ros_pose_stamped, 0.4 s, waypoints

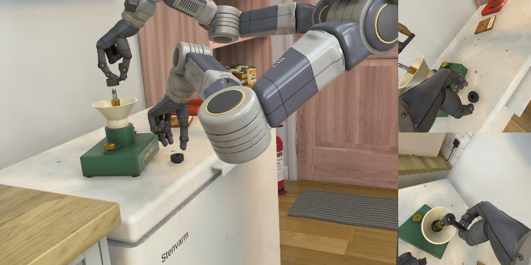R 625 -20 1069, 0 -6 -100, 100 2 0, 8, tips 15 34 124, 23 56 125, 6 56 125, -10 43 56, -22 41 51. L 485 21 903, -1 0 -100, -76 65 0, 46, tips 15 -16 124, 23 -77 125, 6 -78 125, -10 -40 66, -21 -39 60. Base. Camera 240 1001 1208, 18 -95 -27, -98 -16 -8
right_pose: {position: {x: 0.6249, y: -0.0199, z: 1.0687}, orientation: {x: 0.699, y: 0.714, z: -0.021, w: 0.019}}
right_gripper: {position: 0.0076}
right_thumb: {thumb_x: 0.0147, thumb_y: 0.0338, thumb_z: 0.1237}
right_index: {index_x: 0.0230, index_y: 0.0565, index_z: 0.1250}
right_middle: {middle_x: 0.0063, middle_y: 0.0564, middle_z: 0.1247}
right_ring: {ring_x: -0.0104, ring_y: 0.0428, ring_z: 0.0559}
right_little: {little_x: -0.0220, little_y: 0.0414, little_z: 0.0508}
left_pose: {position: {x: 0.4847, y: 0.0213, z: 0.9033}, orientation: {x: 0.417, y: -0.909, z: -0.002, w: 0.002}}
left_gripper: {position: 0.0461}
left_thumb: {thumb_x: 0.0147, thumb_y: -0.0163, thumb_z: 0.1245}
left_index: {index_x: 0.0234, index_y: -0.0772, index_z: 0.1253}
left_middle: {middle_x: 0.0063, middle_y: -0.0777, middle_z: 0.1252}
left_ring: {ring_x: -0.0097, ring_y: -0.0403, ring_z: 0.0658}
left_little: {little_x: -0.0211, little_y: -0.0387, little_z: 0.0598}
base: {forward: 0.0000, left: 0.0000, turn_left: 0.000}

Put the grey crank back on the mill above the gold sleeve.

right_pose: {position: {x: 0.6246, y: -0.0201, z: 1.0652}, orientation: {x: 0.699, y: 0.714, z: -0.023, w: 0.025}}
right_gripper: {position: 0.0000}
right_thumb: {thumb_x: 0.0170, thumb_y: 0.0569, thumb_z: 0.1147}
right_index: {index_x: 0.0211, index_y: 0.0455, index_z: 0.1206}
right_middle: {middle_x: 0.0054, middle_y: 0.0451, middle_z: 0.1190}
right_ring: {ring_x: -0.0106, ring_y: 0.0430, ring_z: 0.0556}
right_little: {little_x: -0.0213, little_y: 0.0407, little_z: 0.0515}
left_pose: {position: {x: 0.4846, y: 0.0212, z: 0.9034}, orientation: {x: 0.417, y: -0.909, z: -0.002, w: 0.002}}
left_gripper: {position: 0.0462}
left_ring: {ring_x: -0.0098, ring_y: -0.0404, ring_z: 0.0653}
left_little: {little_x: -0.0213, little_y: -0.0392, little_z: 0.0595}
base: {forward: 0.0001, left: 0.0000, turn_left: -0.001}
